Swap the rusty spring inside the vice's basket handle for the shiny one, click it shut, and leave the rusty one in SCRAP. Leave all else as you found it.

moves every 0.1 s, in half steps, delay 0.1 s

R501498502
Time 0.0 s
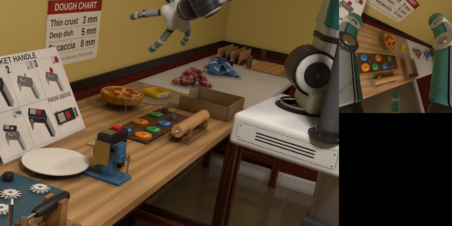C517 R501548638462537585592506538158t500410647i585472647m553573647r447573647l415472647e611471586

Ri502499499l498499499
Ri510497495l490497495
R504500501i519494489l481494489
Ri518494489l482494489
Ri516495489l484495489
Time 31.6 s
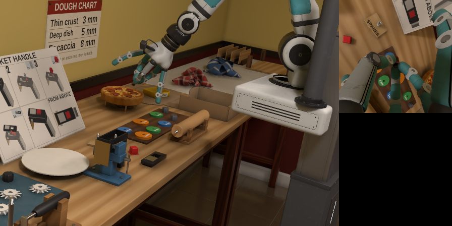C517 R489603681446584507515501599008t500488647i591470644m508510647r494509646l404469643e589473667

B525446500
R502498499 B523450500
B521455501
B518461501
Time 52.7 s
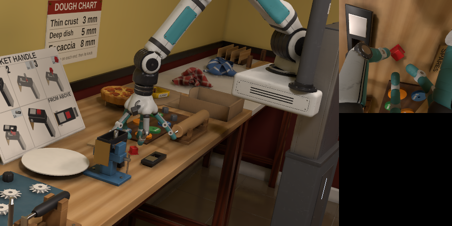C517 R493646648499600500456500590041t500471647i613463629m517523647r483523647l388463629e553504674

R498530501
R502514501
R504502501
hold
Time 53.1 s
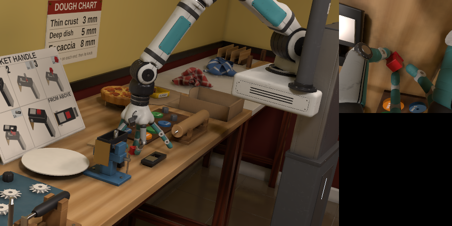C517 R492653648500600500453500589041t500471647i613463629m517523647r483523647l388463629e549509673

Rt500502500m499499500r502498500
Rt500505500m497496500r504495500
hold
Rt500505500m497496500r504495500
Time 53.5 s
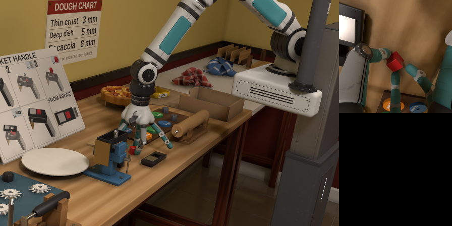C517 R492653648499600500454500589035t500474647i613463629m515521647r485520647l388463629e549509673

Rt500505500m497496500r504495499
Rt500505500m497496500r504495499
Rt500505500m497496500r503495500
Rt500501500m497496500r500499500
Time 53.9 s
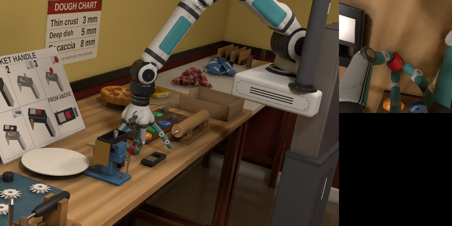C517 R492653648499600500454500589024t500480647i613463629m512517647r489516647l388463629e549509673

Rm497495500
Rt500504498i499500501m499498498r502496498
Rt500508496i496501503m498497497r504494497l503501503
Rt500511495i494502505m497495496r506492496l506502505
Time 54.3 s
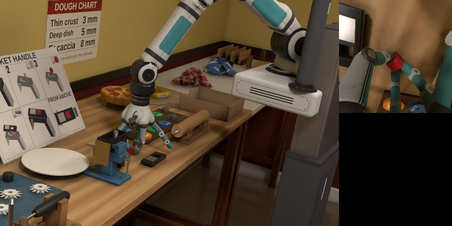C517 R492653648499600500454500589022t500480647i613463629m511515647r489515647l388464629e549509673

R502496501i494502505m496494496
R502486501i494502505r504492496l506502505
R502474501i494502505l506502505
R502466501i494502504l506502505
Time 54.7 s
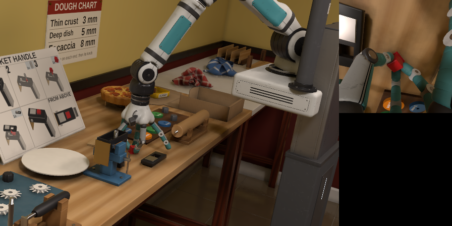C517 R492651648499600500454500589020t500481647i606466635m510515646r490515647l394466635e550507673

R504462501i494502504m497494497l506502504
R504474501i494502504l506502504
Ri493502504l507502504
Ri493502504l507502504
